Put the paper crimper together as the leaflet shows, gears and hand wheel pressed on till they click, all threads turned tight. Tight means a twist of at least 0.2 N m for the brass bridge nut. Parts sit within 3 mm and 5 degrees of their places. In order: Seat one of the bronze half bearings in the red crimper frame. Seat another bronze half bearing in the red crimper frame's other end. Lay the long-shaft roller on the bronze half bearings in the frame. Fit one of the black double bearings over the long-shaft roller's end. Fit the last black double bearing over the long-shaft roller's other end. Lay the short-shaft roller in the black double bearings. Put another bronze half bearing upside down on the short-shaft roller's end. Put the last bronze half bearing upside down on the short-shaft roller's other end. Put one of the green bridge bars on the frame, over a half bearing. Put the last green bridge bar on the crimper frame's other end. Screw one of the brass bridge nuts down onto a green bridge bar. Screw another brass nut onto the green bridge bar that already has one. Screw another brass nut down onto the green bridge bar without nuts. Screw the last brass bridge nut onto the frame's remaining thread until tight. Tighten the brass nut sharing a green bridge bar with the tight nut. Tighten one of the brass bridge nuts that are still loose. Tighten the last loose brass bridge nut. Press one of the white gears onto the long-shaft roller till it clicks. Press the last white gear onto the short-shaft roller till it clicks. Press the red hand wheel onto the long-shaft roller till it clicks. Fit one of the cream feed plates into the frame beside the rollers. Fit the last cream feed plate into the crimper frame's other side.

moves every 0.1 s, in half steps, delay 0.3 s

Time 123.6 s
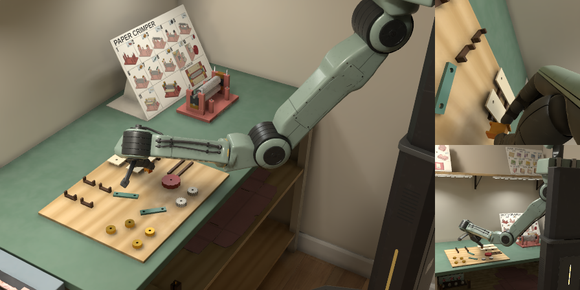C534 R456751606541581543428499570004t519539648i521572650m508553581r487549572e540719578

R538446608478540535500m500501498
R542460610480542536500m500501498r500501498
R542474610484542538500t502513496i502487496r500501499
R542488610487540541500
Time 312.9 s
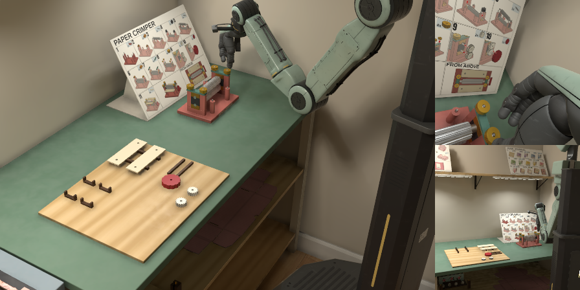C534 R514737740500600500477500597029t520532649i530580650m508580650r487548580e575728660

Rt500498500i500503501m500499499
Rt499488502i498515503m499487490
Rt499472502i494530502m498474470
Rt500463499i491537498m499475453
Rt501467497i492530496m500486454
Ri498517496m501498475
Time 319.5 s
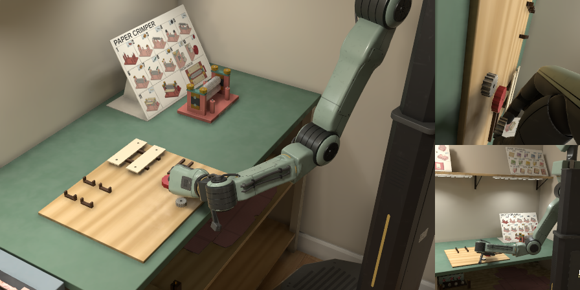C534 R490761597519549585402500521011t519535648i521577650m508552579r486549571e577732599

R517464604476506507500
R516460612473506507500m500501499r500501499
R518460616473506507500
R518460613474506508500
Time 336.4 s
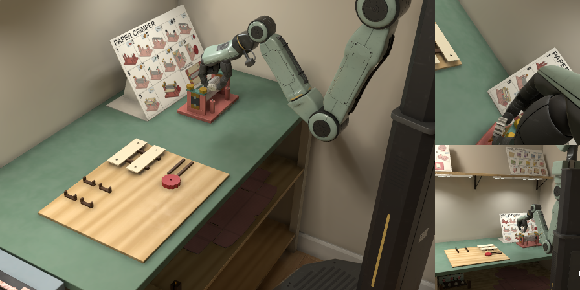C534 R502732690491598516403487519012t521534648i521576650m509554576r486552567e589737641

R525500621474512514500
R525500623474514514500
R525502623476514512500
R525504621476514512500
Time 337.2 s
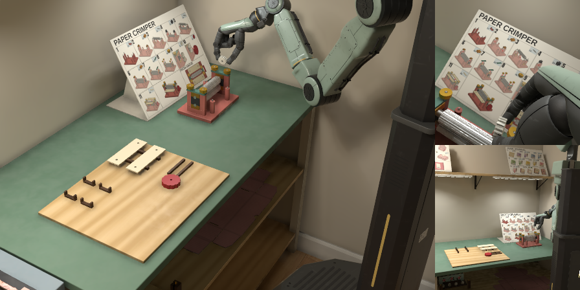C534 R512733741472594479411482542012t521534648i521576650m509554576r486552567e588725674

R501584518
R497574497503502500500
R496552490
R496530493
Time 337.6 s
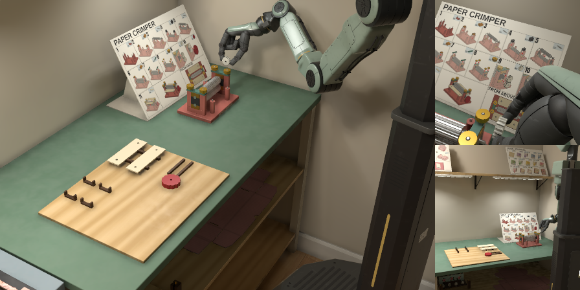C534 R514745754465589472414482548012t521534648i521576650m509554576r486552567e590722681

hold
hold
hold
hold
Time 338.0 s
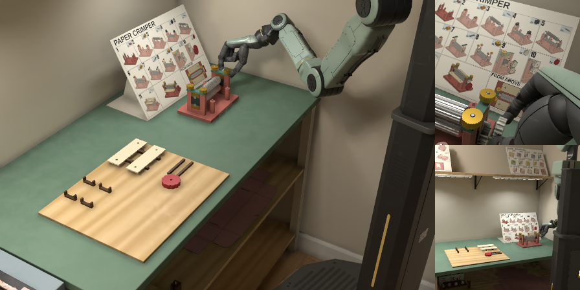C534 R514755753465590473415481549012t521534648i521576650m509554576r486552567e591724678

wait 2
R500500497
hold
R500498500
hold
Rt501518495i502482494
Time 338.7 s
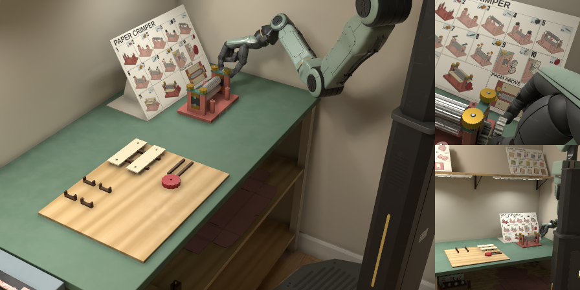C534 R514755752465590473415481549012t521534648i521576650m509554576r486552567e591724677

Rt502523493i504477492
R499500499501500499500t502524493i504476492
Rt502525492
R500500497501500499500i503475491
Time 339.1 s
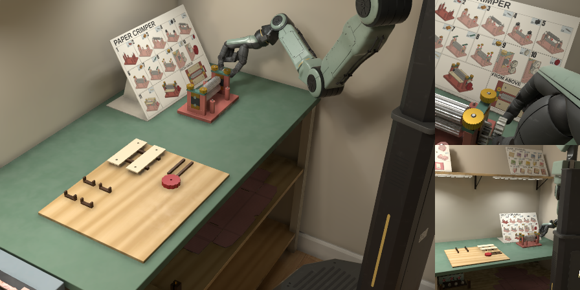C534 R513754752465590473415481549012t520534648i521576650m509554576r486552567e591724677

R500500497503500500500
R499500499504498499500
hold
R499498499501500499500
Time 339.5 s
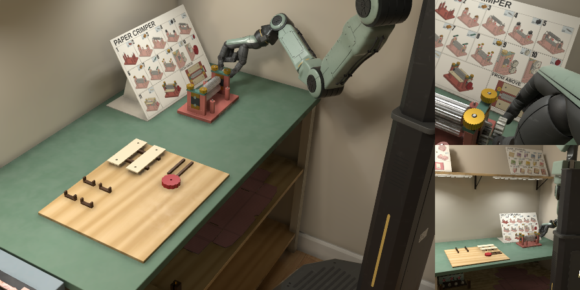C534 R513754752466590475415481548011t520535648i521576650m509554576r486552567e591724677

R499498499501500499500
R500500497501500499500
R500500497503500500500
R499500499504500499500
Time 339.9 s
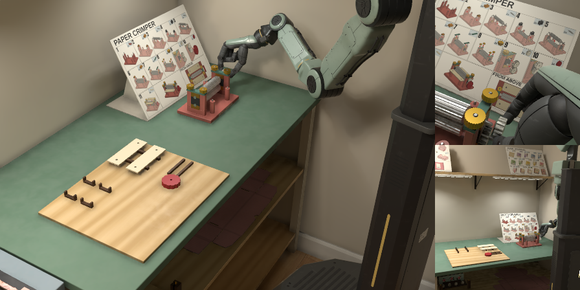C534 R513754752467591476414481547011t520535648i521576650m509554576r486552567e591724676

hold
R499500499501500499500
R500500497501500499500
hold
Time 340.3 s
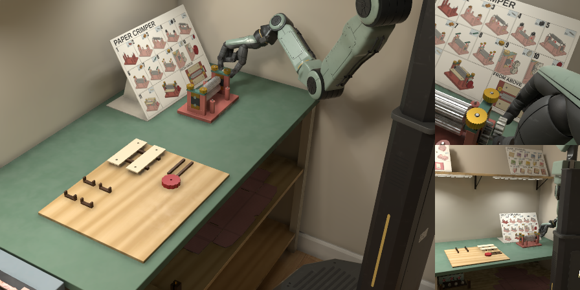C534 R513754752467592478414481547011t520535648i521576650m509554576r486552567e591725676

R500500500503500500500
R499498499504498499500
R499498496
R497498494
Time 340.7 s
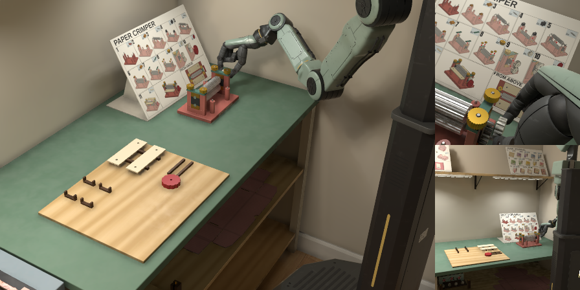C534 R513754751468592479414481547011t520535648i521576650m509554576r486552567e590725675

R497500494
R496500496
R496500496
R497500494
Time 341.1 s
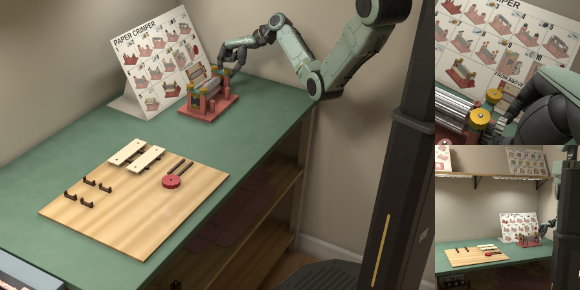C534 R513754751469593480413481546011t520535648i521576650m509554576r486552567e590726674

hold
hold
hold
R500500497
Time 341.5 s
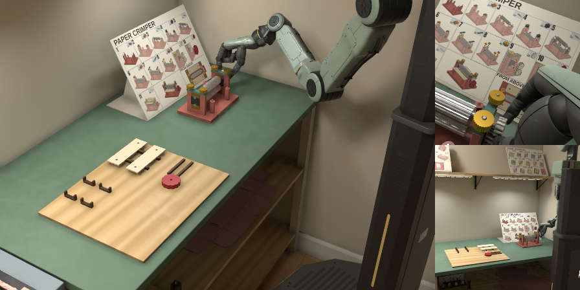C534 R512754750469593480413481546011t520535648i521576650m509554576r486552567e590726674

R497500494
R496500490
R495498489
R496500490
R497500491
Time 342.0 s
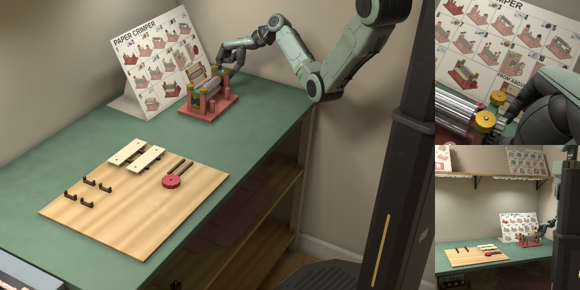C534 R512754749469593480413481546011t520535648i521576650m509554576r486552567e590726673

hold
hold
R500498497500500500500
Rt506523493
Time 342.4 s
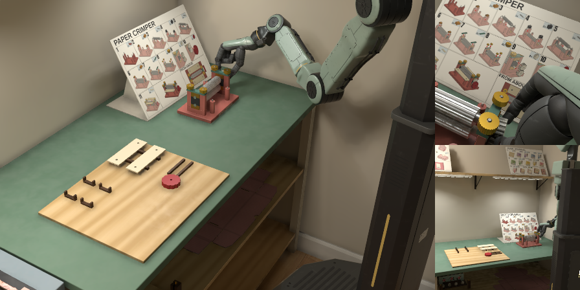C534 R511754748469593481413481546011t517535648i521576650m509554576r486552567e590727672

R500500497
hold
hold
hold
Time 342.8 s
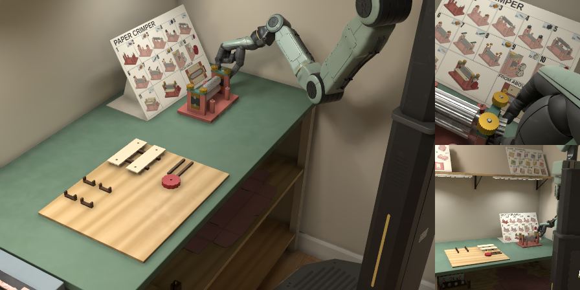C534 R511754748469593481413480546011t518535648i521576650m509554576r486552567e590727672

R500500500
hold
R500498497
hold
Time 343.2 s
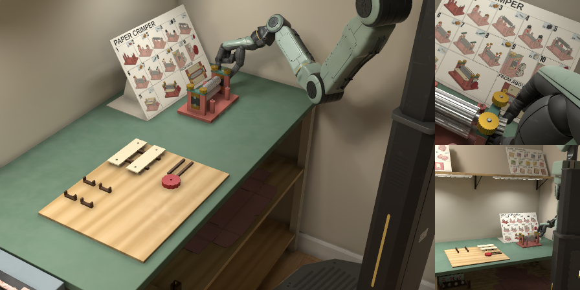C534 R511754749469593481413480546011t519535648i521576650m509554576r486552567e590727673

R500500500
hold
hold
hold
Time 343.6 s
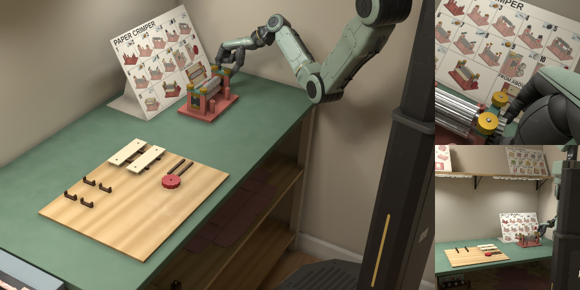C534 R511754749469593481413481546011t520535648i521576650m509554576r486552567e590726673

R499500496499500501500t503517495i503482494
R497500491t501505499i501495499
R497498491497500500500t500499500i500501500
hold
Rt500499500
